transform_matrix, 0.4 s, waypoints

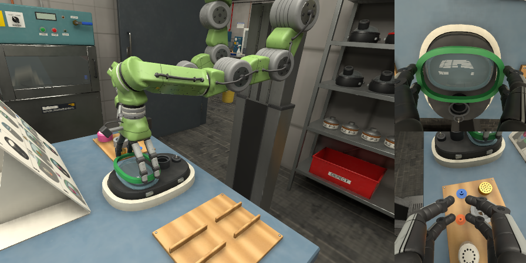R 506 -150 80, 5 68 -73, 100 -8 0, 17, tips 18 -17 147, 18 17 147, -18 17 147, -18 -17 147. L 609 131 80, 0 0 -100, 8 -100 0, 126, tips 19 80 143, 18 -80 143, -18 -80 143, -18 80 143. Base. Camera 819 675 435, -57 -72 -39, -80 59 6
right matrix: 0.061 0.997 0.050 0.506 0.730 -0.079 0.678 -0.150 0.680 -0.005 -0.733 0.080; gripper: 0.017; thumb: 0.018 -0.017 0.147; index: 0.018 0.017 0.147; middle: -0.018 0.017 0.147; ring: -0.018 -0.017 0.147
left matrix: 0.997 0.083 -0.001 0.609 0.083 -0.997 -0.001 0.131 -0.001 0.001 -1.000 0.080; gripper: 0.126; thumb: 0.019 0.080 0.143; index: 0.018 -0.080 0.143; middle: -0.018 -0.080 0.143; ring: -0.018 0.080 0.143
base: 0.000 0.000 0.000

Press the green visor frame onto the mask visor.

right matrix: 0.061 0.997 0.050 0.506 0.731 -0.079 0.678 -0.150 0.680 -0.005 -0.734 0.080; gripper: 0.018
left matrix: 0.997 0.077 0.000 0.609 0.077 -0.997 -0.001 0.132 0.000 0.001 -1.000 0.078; thumb: 0.019 0.045 0.150; index: 0.018 -0.023 0.150; middle: -0.018 -0.024 0.150; ring: -0.018 0.023 0.149
